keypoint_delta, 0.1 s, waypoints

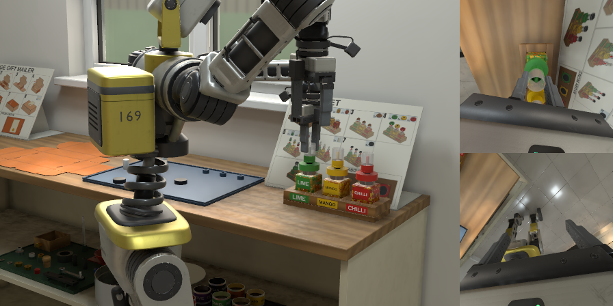R 166 248 1421, 0 100 0, 37 0 -93, 110. L 221 416 1875, 0 100 0, 76 0 65, 31. Base. Camera 1427, 0 23 97, 100 -1 0

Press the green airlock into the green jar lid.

R500499499 L500520500494500494506500506 B500500500
